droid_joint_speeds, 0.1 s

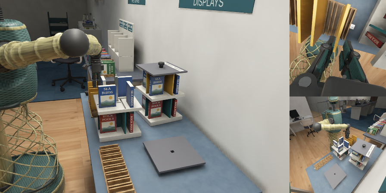R joints 116 53 63 131 -82 -76 79, 549 -180 219, -1 0 -100, -9 -100 0, 21. Torso joints 603. Base. Camera 276 -1562 725, 38 84 -39, 92 -40 4

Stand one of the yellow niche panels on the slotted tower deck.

[-0.06, -0.03, -0.08, -0.01, -0.10, 0.09, 0.03, 0.82, 0.001, 0.000, 0.000, 0.00]
